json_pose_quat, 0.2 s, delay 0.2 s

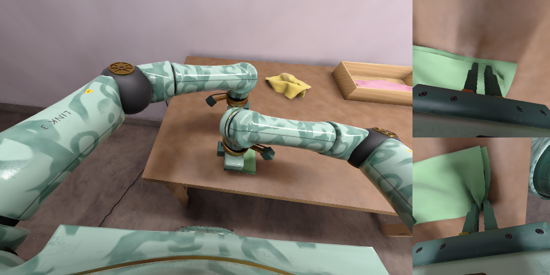R 370 -61 15, 3 -1 -100, -100 5 -3, 11. L 534 -70 15, 0 1 -100, 100 -4 0, 14. Base. Camera 168 4 481, 54 3 -84, 6 -100 0
{"right": {"position": [0.370, -0.061, 0.015], "rotation": [0.008, -0.690, 0.724, -0.013], "gripper": 0.011}, "left": {"position": [0.534, -0.070, 0.015], "rotation": [0.002, -0.719, -0.695, -0.002], "gripper": 0.014}, "base": [0.000, 0.000, 0.000]}

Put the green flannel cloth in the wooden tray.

{"right": {"position": [0.376, -0.062, 0.012], "gripper": 0.001}, "left": {"position": [0.530, -0.070, 0.014], "rotation": [0.003, -0.719, -0.695, 0.000], "gripper": 0.005}}
